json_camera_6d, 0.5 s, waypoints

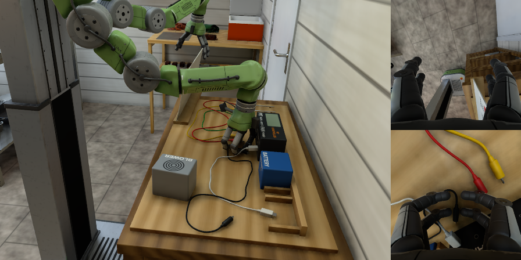R 133 65 1067, -11 86 49, 65 -31 69, 16, tips 18 -16 130, 18 16 130, -18 16 130, -18 -16 131. L -15 -384 1615, -15 81 57, 91 34 -25, 126, tips 18 74 147, 18 -74 147, -18 -74 147, -18 74 147. Base. Camera 535, 3 -90 -44
{"right": {"position": [0.133, 0.065, 1.067], "rotation": [-0.753, -0.393, 0.528, 0.649, -0.313, 0.693], "gripper": 0.016, "thumb": [0.018, -0.016, 0.130], "index": [0.018, 0.016, 0.130], "middle": [-0.018, 0.016, 0.130], "ring": [-0.018, -0.016, 0.131]}, "left": {"position": [-0.015, -0.384, 1.615], "rotation": [0.395, -0.477, 0.785, 0.907, 0.340, -0.250], "gripper": 0.126, "thumb": [0.018, 0.074, 0.147], "index": [0.018, -0.074, 0.147], "middle": [-0.018, -0.074, 0.147], "ring": [-0.018, 0.074, 0.147]}, "base": [0.000, 0.000, 0.000]}

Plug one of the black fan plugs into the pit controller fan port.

{"right": {"position": [0.133, 0.065, 1.067], "rotation": [-0.752, -0.395, 0.528, 0.650, -0.313, 0.693], "gripper": 0.006, "thumb": [0.018, -0.010, 0.130], "index": [0.018, 0.011, 0.130], "middle": [-0.018, 0.011, 0.130], "ring": [-0.018, -0.012, 0.131]}, "left": {"position": [-0.015, -0.384, 1.615], "rotation": [0.396, -0.477, 0.785, 0.906, 0.340, -0.250], "gripper": 0.126, "thumb": [0.018, 0.074, 0.147], "index": [0.018, -0.074, 0.147], "middle": [-0.018, -0.074, 0.147], "ring": [-0.018, 0.074, 0.147]}, "base": [0.000, 0.000, 0.000]}
